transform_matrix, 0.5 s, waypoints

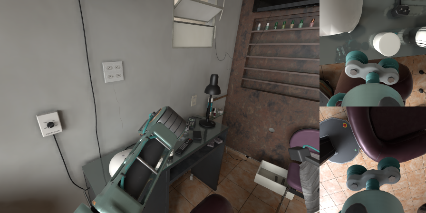R 454 9 385, 3 9 -100, 100 -7 2, 40. L 547 637 105, 24 24 -94, 95 -27 17, 40. Camera 110 71 711, 60 71 -37, 76 -65 0
right matrix: 0.069 0.997 0.031 0.454 0.994 -0.071 0.088 0.009 0.090 0.024 -0.996 0.385; gripper: 0.040
left matrix: 0.214 0.948 0.236 0.547 0.932 -0.271 0.242 0.637 0.293 0.168 -0.941 0.105; gripper: 0.040

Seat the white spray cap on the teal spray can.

right matrix: 0.069 0.997 0.030 0.454 0.994 -0.071 0.087 0.010 0.089 0.024 -0.996 0.385
left matrix: 0.129 0.991 0.023 0.569 0.991 -0.130 0.028 0.655 0.031 0.019 -0.999 0.078; gripper: 0.000
